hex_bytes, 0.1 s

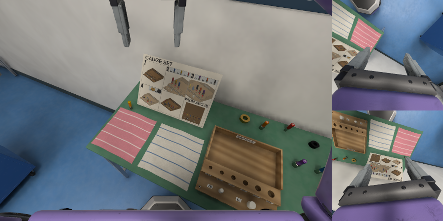R -30 155 299, 0 100 0, -100 0 0, 94. L -446 216 258, 0 100 0, -100 0 0, 94. Base. Head 0 54. Camera 711, 0 81 59, 100 0 0

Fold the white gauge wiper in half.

8008008008008008000008017F086880285481C000800800800800800
